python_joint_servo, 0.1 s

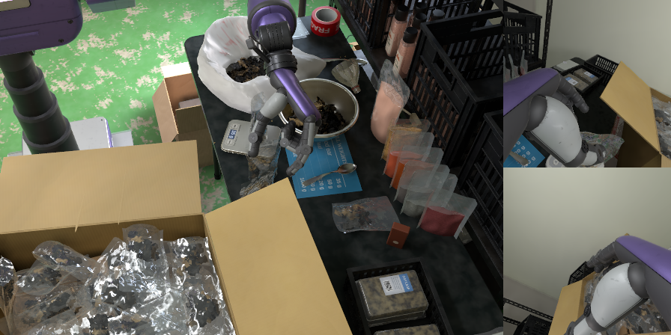R joints 34 14 -18 134 -142 69 -81, 687 -14 1224, 15 99 -6, 98 -16 -14, 168, tips 26 -18 216, 37 182 218, 7 183 219, -22 184 213, -49 181 180. L joints -40 61 50 123 -115 42 -105, 652 680 999, 54 -58 -62, -73 -68 0, 59, tips 26 -23 218, 26 -141 219, 10 -76 130, -17 -71 115, -37 -68 104. Torso joints 413. Camera 1552 389 2194, -59 15 -79, 25 97 0
right.servo_j([0.601, 0.252, -0.320, 2.343, -2.479, 1.201, -1.406])
right.gripper.move(0.168)
right.move_thumb(0.026, -0.018, 0.216)
right.move_index(0.037, 0.182, 0.218)
right.move_middle(0.007, 0.183, 0.219)
right.move_ring(-0.022, 0.184, 0.213)
right.move_little(-0.049, 0.181, 0.180)
left.servo_j([-0.698, 1.064, 0.869, 2.151, -2.011, 0.733, -1.838])
left.gripper.move(0.059)
left.move_thumb(0.026, -0.023, 0.218)
left.move_index(0.026, -0.141, 0.219)
left.move_middle(0.010, -0.076, 0.130)
left.move_ring(-0.017, -0.071, 0.115)
left.move_little(-0.037, -0.068, 0.104)
torso.move(0.413)

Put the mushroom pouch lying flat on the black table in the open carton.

right.servo_j([0.602, 0.251, -0.321, 2.343, -2.481, 1.204, -1.405])
left.servo_j([-0.728, 1.107, 0.931, 2.070, -1.892, 0.756, -1.982])
left.gripper.move(0.064)
left.move_thumb(0.026, -0.019, 0.218)
left.move_index(0.026, -0.144, 0.219)
left.move_ring(-0.018, -0.071, 0.115)
